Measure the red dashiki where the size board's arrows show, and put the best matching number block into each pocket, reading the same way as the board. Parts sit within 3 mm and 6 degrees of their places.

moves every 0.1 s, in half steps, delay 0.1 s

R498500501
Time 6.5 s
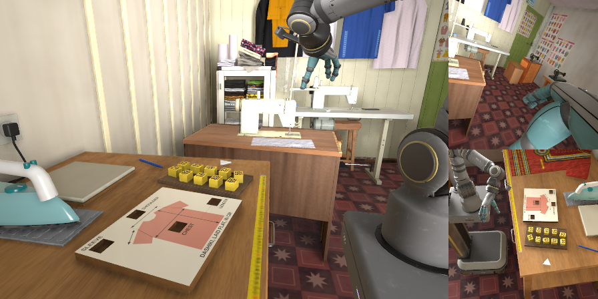C518 R565508432500589546585476547081t513490603i518589604m503590605e589471333

R495500503
R484504512503498500500
R463510527507496500500
R434520545511492502500
R404532559513488505500
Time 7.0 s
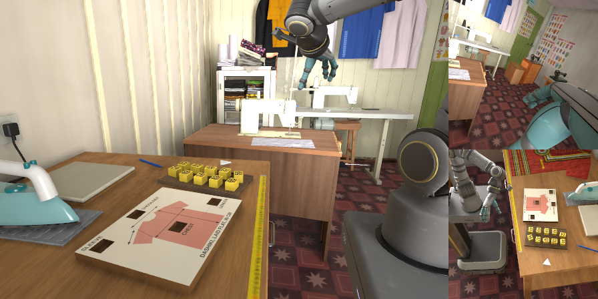C518 R562508434499588547585476547081t513490603i518589604m503590605e589470335

R380544566517484513500
R359554564518482522500
R349560557516480533500
R349560544514480539500e476520614
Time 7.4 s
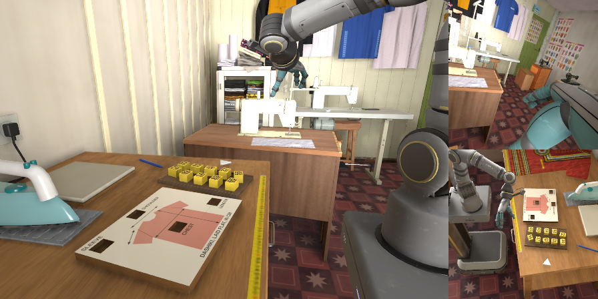C518 R543515445491583554582476551081t513490603i518589604m503590605e585469352

R363552532509482543500e483526603
R386542523506486543500e490528589
R414528515503490535500e494524563
R444518508500494524500e495516538
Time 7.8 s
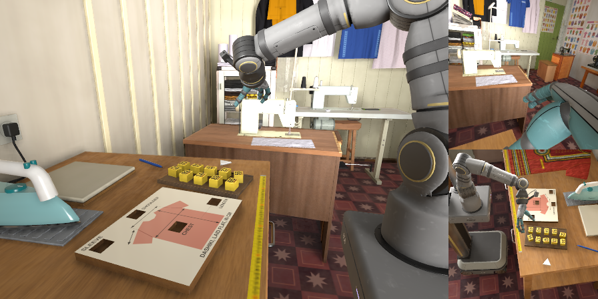C518 R519524451467575557581492558081t513490603i518589604m503590605e581473371

Re498508518
hold
hold
hold
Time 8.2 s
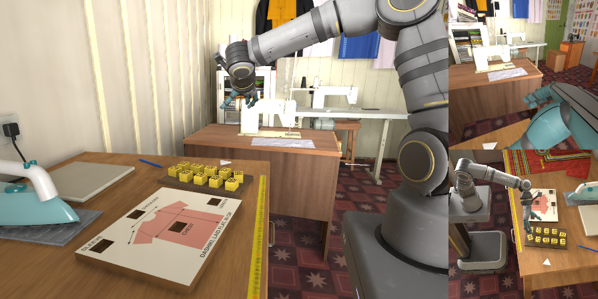C518 R511526452457571556580500560081t513490603i518589604m503590605e580475376

E503499
E521496
E551490
E583484
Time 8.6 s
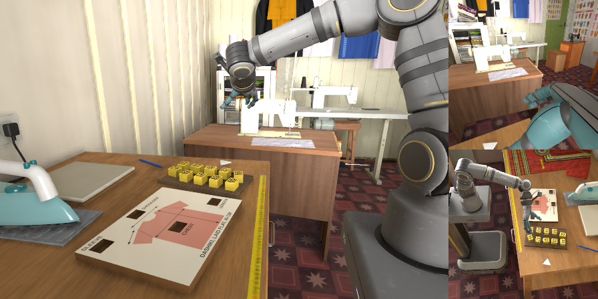C518 R512526452457571556580500561081t513490603i518589604m503590605e580475376

E600480
E596481
E571486
hold
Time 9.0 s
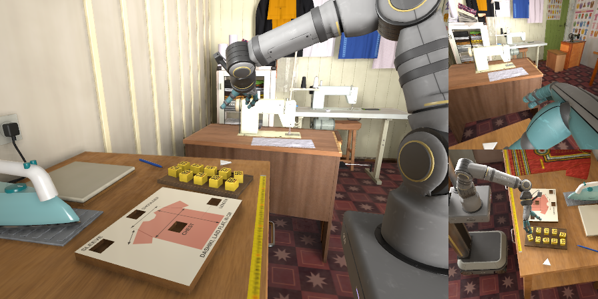C518 R512526452457571556580500561081t513490603i518589604m503590605e580475376

hold
hold
hold
hold
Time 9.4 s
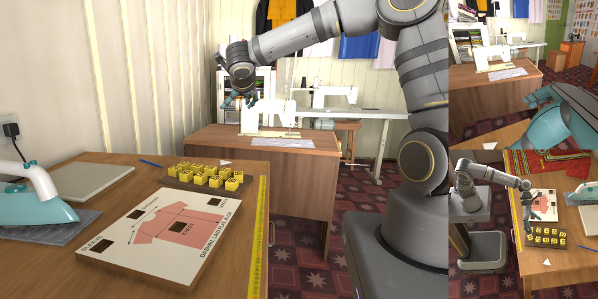C518 R512526452457571556580500561081t513490603i518589604m503590605e580475376

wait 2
B501495500
B503482500
B505468500
B506462500
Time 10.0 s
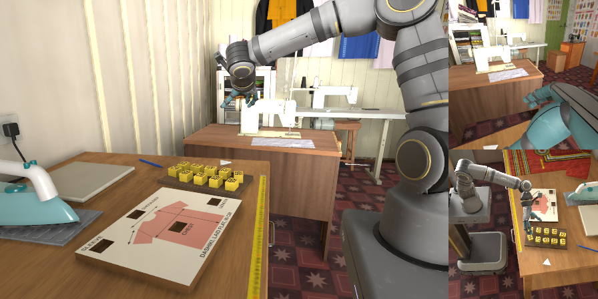C518 R512526456457571556580500561081t513490603i518589604m503590605e580475379

B505468500
B503483500
hold
hold
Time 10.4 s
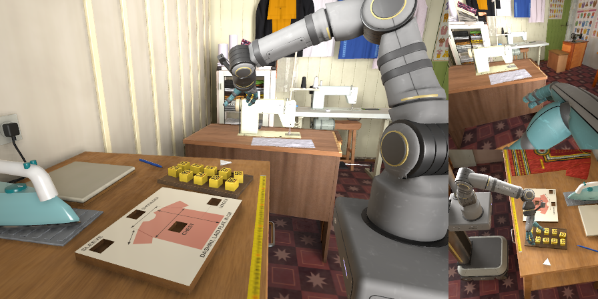C518 R513527469457571556580500561081t513490603i518589604m503590605e582475392

hold
hold
hold
hold
